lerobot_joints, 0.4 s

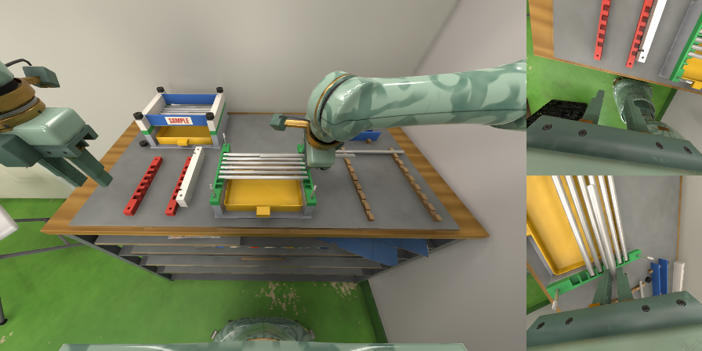R joints 114 34 -99 122 101 -100 31, 508 -112 147, 47 -1 -88, 88 -1 47, 11. L joints 139 71 -105 129 153 -121 100, 374 300 219, 1 0 -100, -1 -100 0, 36. Torso joints 246. Base. Head 0 50. Camera 183 0 456, 64 0 -77, 0 -100 0
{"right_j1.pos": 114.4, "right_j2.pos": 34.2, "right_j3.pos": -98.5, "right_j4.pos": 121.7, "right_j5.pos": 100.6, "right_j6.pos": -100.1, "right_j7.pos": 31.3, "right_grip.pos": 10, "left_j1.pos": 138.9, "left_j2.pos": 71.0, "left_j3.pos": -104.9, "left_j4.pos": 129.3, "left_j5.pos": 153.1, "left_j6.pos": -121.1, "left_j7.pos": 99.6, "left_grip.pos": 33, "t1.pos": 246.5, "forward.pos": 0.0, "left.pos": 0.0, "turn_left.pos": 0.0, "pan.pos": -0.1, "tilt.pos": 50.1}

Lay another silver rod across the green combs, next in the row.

{"right_j1.pos": 117.7, "right_j2.pos": 15.7, "right_j3.pos": -102.9, "right_j4.pos": 124.0, "right_j5.pos": 95.8, "right_j6.pos": -105.6, "right_j7.pos": 55.3, "right_grip.pos": 7, "left_j1.pos": 138.9, "left_j2.pos": 71.0, "left_j3.pos": -104.9, "left_j4.pos": 129.4, "left_j5.pos": 153.1, "left_j6.pos": -121.0, "left_j7.pos": 99.5, "left_grip.pos": 33, "t1.pos": 246.5, "forward.pos": 0.0, "left.pos": 0.1, "turn_left.pos": 0.0, "pan.pos": -0.1, "tilt.pos": 50.1}
